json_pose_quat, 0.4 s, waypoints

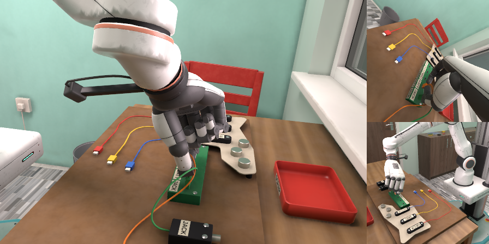R 637 -47 816, 32 0 -95, 3 100 1, 0, tips 25 51 155, 26 79 157, 9 61 95, -14 58 85, -30 57 77. Base. Camera 673 -515 1106, -12 91 -40, 99 15 6
{"arm": {"position": [0.637, -0.047, 0.816], "rotation": [0.163, 0.018, 0.987, 0.001], "gripper": 0.000, "thumb": [0.025, 0.051, 0.155], "index": [0.026, 0.079, 0.157], "middle": [0.009, 0.061, 0.095], "ring": [-0.014, 0.058, 0.085], "little": [-0.030, 0.057, 0.077]}, "base": [0.000, 0.000, 0.000]}

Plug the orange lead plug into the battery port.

{"arm": {"position": [0.637, -0.048, 0.813], "rotation": [0.162, 0.017, 0.987, 0.002], "thumb": [0.028, 0.078, 0.139], "index": [0.032, 0.054, 0.140], "middle": [0.009, 0.062, 0.091], "ring": [-0.014, 0.059, 0.081], "little": [-0.030, 0.059, 0.072]}}
